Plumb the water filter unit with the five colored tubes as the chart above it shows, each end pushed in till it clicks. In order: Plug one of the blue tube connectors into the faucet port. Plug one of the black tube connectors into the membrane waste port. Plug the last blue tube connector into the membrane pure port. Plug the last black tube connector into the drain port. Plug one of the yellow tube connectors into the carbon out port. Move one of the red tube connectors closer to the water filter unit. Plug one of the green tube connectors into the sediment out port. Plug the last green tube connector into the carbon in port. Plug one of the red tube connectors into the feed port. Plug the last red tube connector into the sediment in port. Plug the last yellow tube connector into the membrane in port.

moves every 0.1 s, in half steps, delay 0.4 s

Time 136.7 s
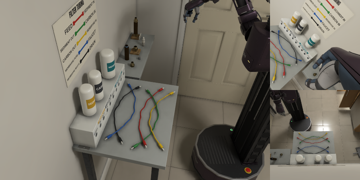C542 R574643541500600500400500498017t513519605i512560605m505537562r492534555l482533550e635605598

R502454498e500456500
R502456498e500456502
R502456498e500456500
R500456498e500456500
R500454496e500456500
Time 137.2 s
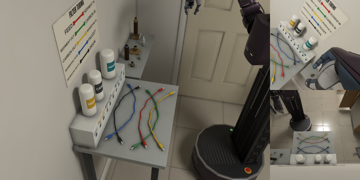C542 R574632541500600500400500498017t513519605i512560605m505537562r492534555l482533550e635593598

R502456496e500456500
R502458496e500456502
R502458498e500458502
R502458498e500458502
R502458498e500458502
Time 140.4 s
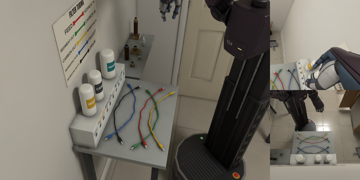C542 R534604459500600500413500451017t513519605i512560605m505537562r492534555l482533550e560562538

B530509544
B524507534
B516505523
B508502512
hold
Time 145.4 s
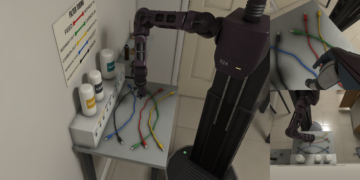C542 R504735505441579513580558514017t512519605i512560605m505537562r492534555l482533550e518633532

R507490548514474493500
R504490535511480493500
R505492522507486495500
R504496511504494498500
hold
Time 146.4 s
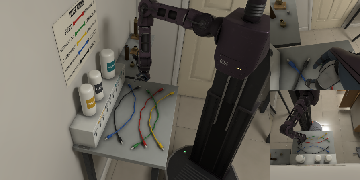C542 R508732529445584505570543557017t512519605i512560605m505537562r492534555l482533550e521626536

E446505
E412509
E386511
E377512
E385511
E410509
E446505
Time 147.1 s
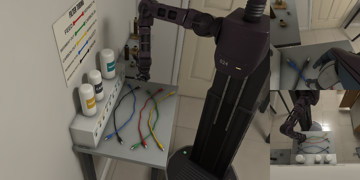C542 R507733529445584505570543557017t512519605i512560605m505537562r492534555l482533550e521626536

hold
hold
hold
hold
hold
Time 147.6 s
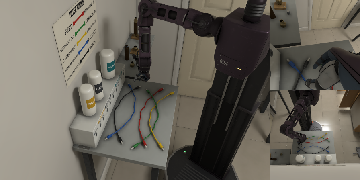C542 R508733529445584505570543557017t512519605i512560605m505537562r492534555l482533550e521626536

hold
R491506511508508495500
R479514523518518493500
R470524530523524490500
R468532532523526488500
R466544534523526486500
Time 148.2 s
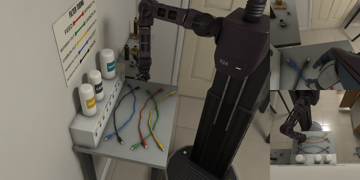C542 R507733530446584507572541556017t512519605i512560605m505537562r492534555l482533550e521627536

R468552536523526486500
R472562530521522489500
R477568524517516491500
R485562515512510493500
R492550507506506498500
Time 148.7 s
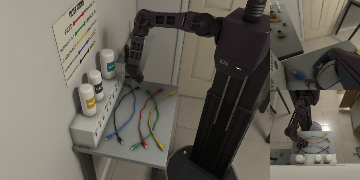C542 R500741539458585532585524547017t512519605i512560605m505537562r492534555l482533550e518637531

R498534502
R500524502
hold
hold
R496512498i499503501
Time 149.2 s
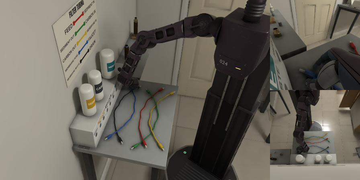C542 R496756544469583545591513538017t512519605i512560605m505537562r492534555l482533550e519659518

Ri499504501
Ri498505502
hold
R496508500i498506502
R496506500
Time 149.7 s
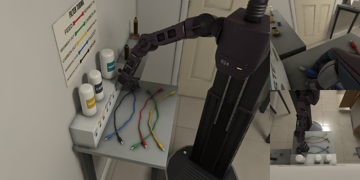C542 R496757544469583546592513538015t512519605i514557604m505537562r492534555l482533550e520662516

R496506500i497507501
hold
Ri498507501
hold
Ri498507501
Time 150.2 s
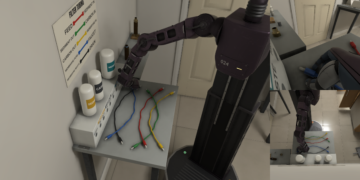C542 R496757544469583546592513538016t512519605i513558605m505537562r492534555l482533550e519661516

Ri498508500
Rt500506500i499497500
Ri500496500
hold
Rt500504500i500495500
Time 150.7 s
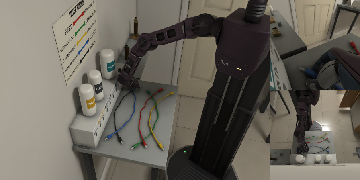C542 R496757544469583546591513538016t512519605i513558605m505537562r492534555l482533550e519661516

R496506498t500504500i500496500
Rt500504500i500496500
Rt500505500i500496500
Rt500505498i500495498
Rt501515494i502486494m500500498r500500498l500500498
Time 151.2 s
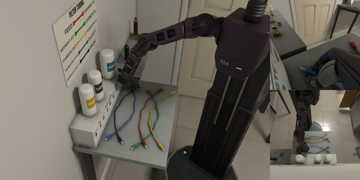C542 R496757545469583546591513538007t513526605i513554605m505537562r492534555l482533550e520661516

Rt503524489i504477489m500500497
Rt503525489i504477489r500500497l501500498
Rm500500497l501500498
Rr500500498
R500502498m500500497r500500498l500500498
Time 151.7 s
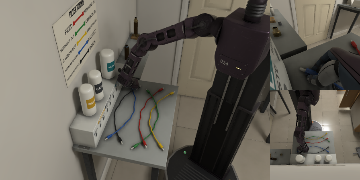C542 R496757545469583546591513538003t513529604i513551604m505537561r492534554l482533549e520661516

R500502500i503477489r500500498l500500498
hold
R500498500m500500498r500500498l500501498
R504488502500496500500
R512474507502492500500
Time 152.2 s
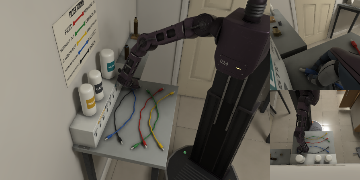C542 R496757545468583546591514538002t513529604i514550604m505537557r492534551l482533546e520661516

R531466520502488500500t502517494i502484494m500500498r500501499l500501499
R544468529500488500500t501511497i500490497r500501499l500501499
R533480522498492500500m500501498
Rr500501499
Ri502489496
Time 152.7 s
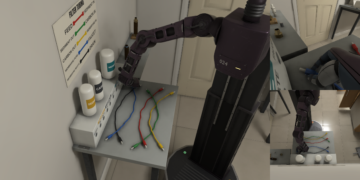C542 R497754546467583545590513542002t512529604i514550604m505537555r492533549l482534544e519658519

hold
hold
Rr499501499
R504498500
R525498518502494500500
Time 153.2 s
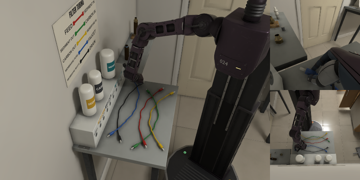C542 R502751549465583542588514546003t512528605i513551605m505538552r492535547l482535543e519651525

R555494545502484500500
R578488559500474500500
R584482561500468500500
R567470540500462500500
R539456510500458498500
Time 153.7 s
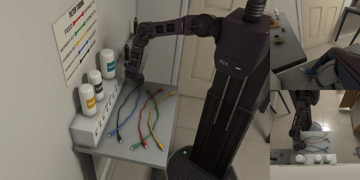C542 R505751552464583542586513549003t512528605i513551605m505538552r491536547l482535543e519650526

R505450482498454498500
R480452467500452500500
R457464463500452500500t500512495i502489496
R442476464500454500500
R434492474500458500500t500512496
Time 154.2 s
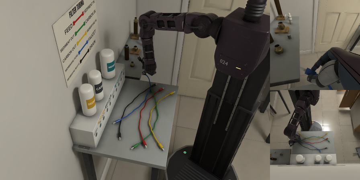C542 R520744561453583528567513573003t512528605i513551605m505538552r491536547l482535543e522641534

R433506484500464502500
R443514494500476502500
R458516499500486500500
R476510500500492500500
R490504499
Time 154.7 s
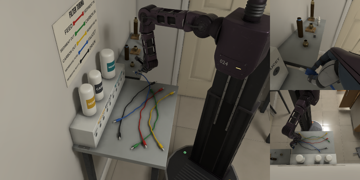C542 R507738553446584507533513593003t512528604i514551605m505538552r491536547l482535543e521634535

hold
hold
R496500500500506500500
R490502503500512498500
R488504501502516498500
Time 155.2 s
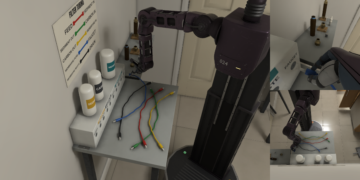C542 R499740553445583502523514596003t511528604i514551605m505538552r491536547l482535543e521637534

R488504499502516498500
R486502499
R486500501
R488498503
R488498503
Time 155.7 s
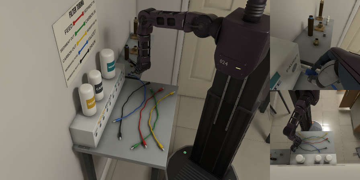C542 R497741554446584507531513594003t511528604i514551605m505538552r491536547l482535543e521637534

R492498501
R496498498
R496494500
R494492500
R494494500t503513496i501488496
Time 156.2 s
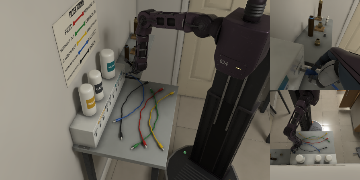C542 R493741554446584508534513593003t511528604i514551605m505538552r491536547l482535543e520638533

R492498501t504515495i502485495
R486498499500500500500t505518493i503483493
R480498499t506520492i504480491
Rt507522491i504478490
Rt509524490i504476489
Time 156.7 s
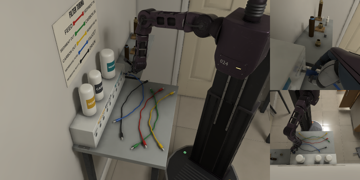C542 R492741555447584508534513593003t510529604i513551605m505538552r491536547l482535543e520637533

hold
Rt510524489
hold
R490498497
R492496497
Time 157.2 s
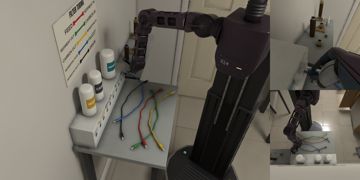C542 R491740555447584508534513593001t507530603i513550605m505538552r491536547l482535543e520638533

R490496497t511523490i505476488
R488498497
R488496497
hold
hold
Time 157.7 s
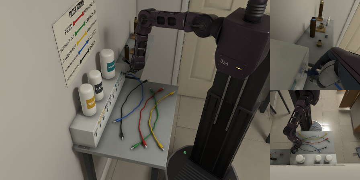C542 R490740555447584508534513593001t508531603i513551605m505538552r491536547l482535543e520637533

hold
hold
R498498498t506512496i502487495
R504498500t499500500i500499500
R504498502t500498500i500502500
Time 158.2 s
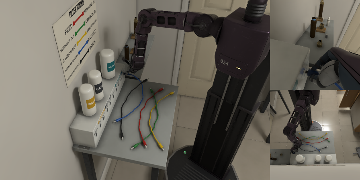C542 R490740555447584508534513593001t508531603i513551605m505538552r491536547l482535543e520637533

R506498500t500497500i500504500
R512500497500496498500
R518502495500490498500i500501500
R522504495498488496500
R522504493498488496500i500499500
R518504495500490498500t501498500m500500502r500499501l500500501
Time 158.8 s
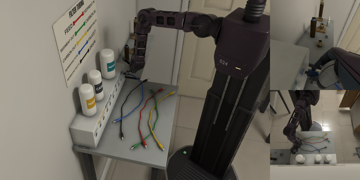C542 R491740555447584508534513593006t508527604i513554605m505538552r491536547l482535543e520636534

R516502495500492498500t503497500m500499505l500499503
Ri500501500m500499504r500500504
Rt503498501m500499506r500499503l501498504
Rr500499506l501499503
Rm500500504l500500502
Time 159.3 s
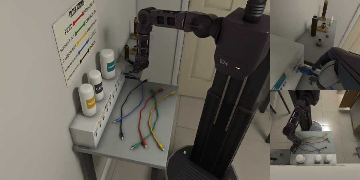C542 R495741554448586502526513596007t508526604i513554605m505538553r491536547l482535543e521636534

Rt501500500r500500504l500500501
Rm500500502l500500501
hold
Rl501500501
R500498498
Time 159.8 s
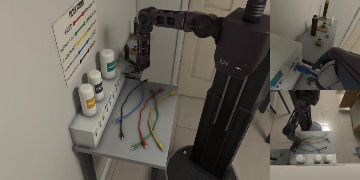C542 R496741554449586501524513596010t512523605i513555605m505536560r491534553l482533548e521636534

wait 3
Rt500505500i500496500
hold
Ri500496500
Rt500504500i500495500
Rt500504500i500495500
Rt500504500i500495500
Rt500504500i501495500
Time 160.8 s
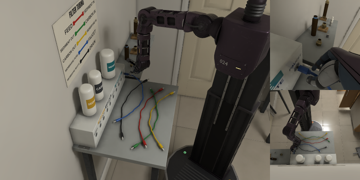C542 R496741554449586501524513596005t512527604i513553605m505536562r491534556l482533550e521636534

Rt500505500i500499500
R500500498t500506500
Rt501508497i502491497
Rt501512496i502485496m500500498r500500497l500500498
Rt502513495i503483495m500500497
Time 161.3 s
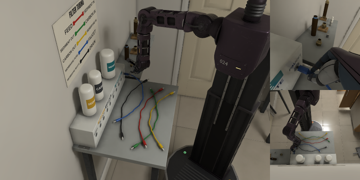C542 R496741554449586501524513596000t512531605i513548606m505536562r491534556l482533550e521636534

R496500498t502517493i503482493
R488498499t501515495i502487495m500500497r500500498l501500498
R480498499t500513496i500489496r500500498
R474496500l500501498
R468496500m500501499r500501499l500501500
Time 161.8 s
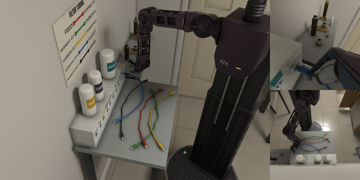C542 R496741554449586501524513596000t513530606i514545606m505536560r491534553l482533548e521636534

R466496500t505513496m500501500
R468496500t507512497
R470496502t507511498
hold
hold
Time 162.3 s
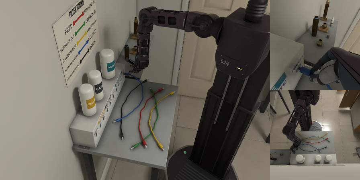C542 R494740554450586501525513596000t507532605i513548607m505536557r492534551l482534546e521636534

R480502499
R480502499
R488500499
R494500496
R500500498
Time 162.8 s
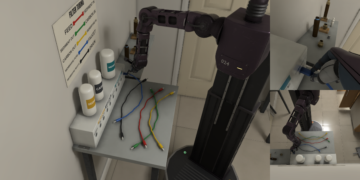C542 R493739554450587501525513596000t506533605i513548607m505537557r492535551l482534546e521635534

R502498496
R502498496
Rt507513496i503484495l500499500
Ri503483494
Rt507515495i503482494
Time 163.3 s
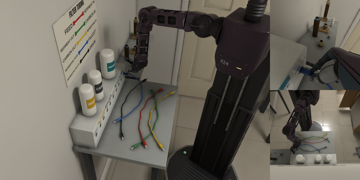C542 R493739554449586501525513596000t506533605i513548607m505537557r492535551l482534546e521635534

Rt506517494i502481493m500500499r500500499l500500499
Rt506514495i502484494
Rt505503498i500496498m500499502r500500502l501500501
Rt505491499i499509499m500500504r500498503l500500503
Rt505488500i499513499m500500505r500498503l500500503
